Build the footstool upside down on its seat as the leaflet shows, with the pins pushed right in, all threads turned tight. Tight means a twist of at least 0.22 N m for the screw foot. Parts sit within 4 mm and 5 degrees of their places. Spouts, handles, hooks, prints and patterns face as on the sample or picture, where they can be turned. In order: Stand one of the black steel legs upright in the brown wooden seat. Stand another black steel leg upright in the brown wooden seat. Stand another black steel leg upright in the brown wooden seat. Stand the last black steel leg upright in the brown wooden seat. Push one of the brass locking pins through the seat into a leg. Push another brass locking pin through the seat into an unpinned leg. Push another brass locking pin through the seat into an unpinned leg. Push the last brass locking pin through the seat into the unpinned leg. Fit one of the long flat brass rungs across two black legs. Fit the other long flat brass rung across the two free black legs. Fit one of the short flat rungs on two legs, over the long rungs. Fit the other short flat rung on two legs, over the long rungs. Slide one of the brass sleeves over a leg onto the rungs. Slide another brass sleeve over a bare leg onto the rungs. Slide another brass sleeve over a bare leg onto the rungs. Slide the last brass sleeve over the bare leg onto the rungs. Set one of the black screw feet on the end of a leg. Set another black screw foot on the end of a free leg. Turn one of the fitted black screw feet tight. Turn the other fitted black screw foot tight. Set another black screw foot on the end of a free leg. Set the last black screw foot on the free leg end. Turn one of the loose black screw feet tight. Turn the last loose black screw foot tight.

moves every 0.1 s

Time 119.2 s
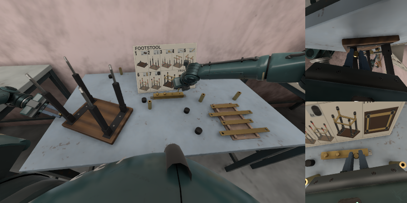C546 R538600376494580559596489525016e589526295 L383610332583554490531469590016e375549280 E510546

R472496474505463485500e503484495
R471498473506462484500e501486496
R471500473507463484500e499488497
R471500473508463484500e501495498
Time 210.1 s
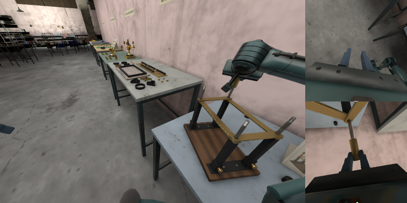C534 R596545362554553565423499564020e623530279 L386565306507590542599500483031e365542214 E490534

R500516499
R500521499
R500524500
R500523500
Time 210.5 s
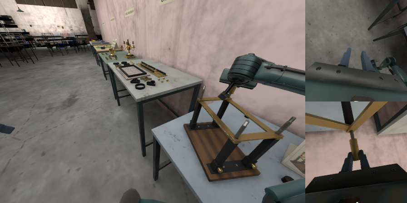C534 R596554362554553565423499564020e623533279 L386565306507590542599500483031e365542214 E490534

R500520500
R500515500
R500510500
hold
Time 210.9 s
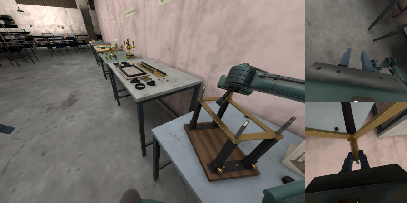C534 R596559362554553565423499564020e624535279 L386565306507590542599500483031e365542215 E490534

hold
hold
R500502500499500500515
hold
hold
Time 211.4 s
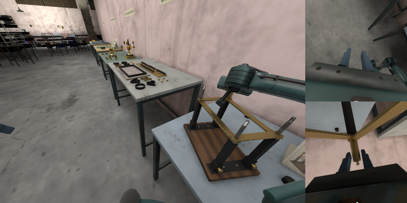C534 R596560362554553565423499564035e624535279 L386565306507590542598500483031e365542214 E490534

hold
hold
hold
R500493500 L506498502500500500520
R500485500e500493499 L514496505500499499500
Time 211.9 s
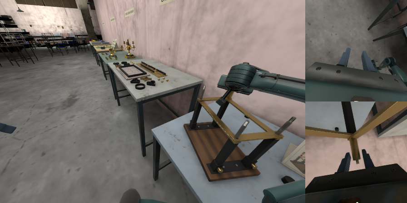C534 R596558362554553565423499564035e624535279 L388564307507590542599500483040e365542215 E490534

R500472500e499488499 L527493509499498499500
R498463502500499500508e496487503 L538490513499498498500
R486464513499498501500 L548488516498497497500
R472471526498496502500 L553486518498497497500
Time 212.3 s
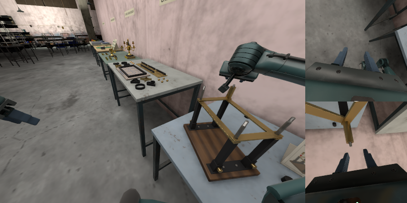C534 R594546364553554566422499563043e622529281 L401561311508591541599497486051e365545230 E490534

R461481535497494502500 L555486519498497497500
R458489538497493502500 L556485519499497497500
R457493538497493502500 L555485518498496497500
R457493538497493502500e464483529 L555486518498496497500e524485553
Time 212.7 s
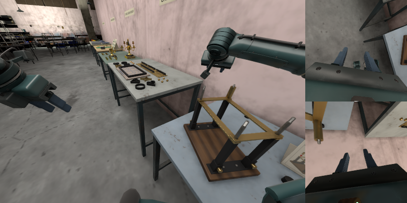C534 R576539381544559567416500555043e609521295 L427554319510592539599493492051e371546256 E490534

R460493535498494502500 L555486518498497497500e526475546
R466493530499495502500 L555485518499497497500e528469540
R476495522499496501500 L555485518499497497500e532473539
R485497514499497500500 L555485518499497497500e537476538
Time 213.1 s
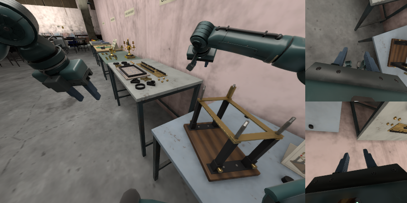C534 R563537392539562568413499550043e596517304 L450548327511592537599489497051e383535274 E490534

R493499507500498500500 L555485518498497497500e539473533
R498500502 L555485518499496497500e540473528
L551486517499497497500
L545488515499497498500
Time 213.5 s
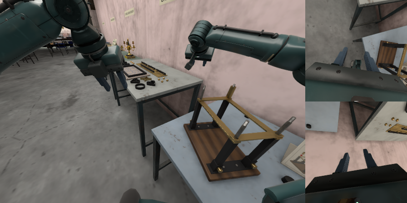C534 R562537393538562569413499548043e594516305 L472542334513593535599485502051e400525287 E490534

L532491511499498498500
L520495506
L508497503
hold
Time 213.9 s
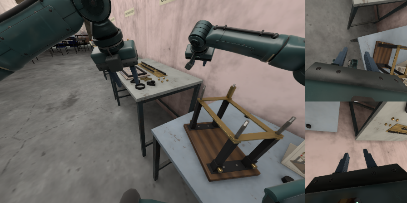C534 R562537393538562569413499548043e594516305 L479540336514593535599484504051e409522291 E490534

L500500500
hold
hold
B500500496
B499500490
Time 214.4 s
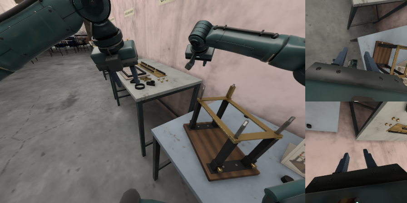C534 R562537393538562569413499548043e594516305 L479540336514593535599484503051e409522291 E490534

R500500500 B498499483
B497499475
B497499468
B496499461
